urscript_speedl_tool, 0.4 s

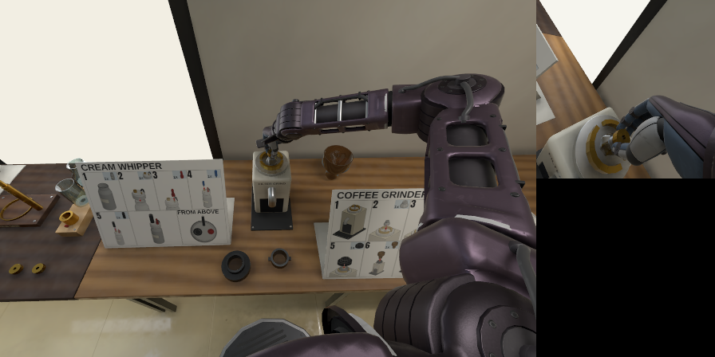R 9 464 473, 0 100 0, -38 1 93, 15, tips 13 25 104, 20 52 105, 5 53 105, -8 35 48, -18 34 44. Base. Head -22 51. Camera 725, 0 78 63, 100 0 0

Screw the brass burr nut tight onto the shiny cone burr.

speedl(in_tool([0.000, 0.000, 0.001, 0.01, 0.02, 1.94]), a=5)
rq_move(254)
set_thumb([0.000, 0.000, 0.000])
set_index([0.000, 0.000, 0.000])
set_middle([0.000, 0.000, 0.000])
set_ring([0.000, 0.000, 0.000])
set_little([0.000, 0.000, 0.000])
set_base([0.000, 0.000, 0.000])
set_head([0.00, 0.00])
